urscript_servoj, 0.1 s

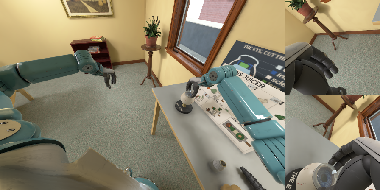R joints 71 5 -48 60 40 -71 11, 646 -24 144, 0 0 -100, 88 48 0, 48, tips 15 14 124, 21 78 125, 4 77 125. L joints 61 87 -58 117 60 -62 48, 460 431 172, 0 1 -100, -98 -19 0, 32, tips 15 -23 125, 21 -70 125, 4 -70 125. Torso joints 344. Base. Camera 128 38 544, 63 33 -70, 46 -89 0
servoj([1.2364, 0.0792, -0.8386, 1.0513, 0.6998, -1.2342, 0.1879]) # right
rq_move(126) # right
set_thumb([0.015, 0.014, 0.124]) # right
set_index([0.021, 0.078, 0.125]) # right
set_middle([0.004, 0.077, 0.125]) # right
servoj([1.0714, 1.5103, -1.0081, 2.0466, 1.0545, -1.0881, 0.8373]) # left
rq_move(171) # left
set_thumb([0.015, -0.023, 0.125]) # left
set_index([0.021, -0.070, 0.125]) # left
set_middle([0.004, -0.070, 0.125]) # left
set_torso([0.344])
set_base([0.000, 0.000, 0.0000])

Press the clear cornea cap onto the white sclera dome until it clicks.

servoj([1.2363, 0.0802, -0.8379, 1.0493, 0.7008, -1.2328, 0.1857]) # right
rq_move(165) # right
set_thumb([0.015, 0.021, 0.123]) # right
set_index([0.020, 0.074, 0.125]) # right
set_middle([0.004, 0.076, 0.125]) # right
set_index([0.021, -0.069, 0.125]) # left
set_base([0.000, 0.000, -0.0001])
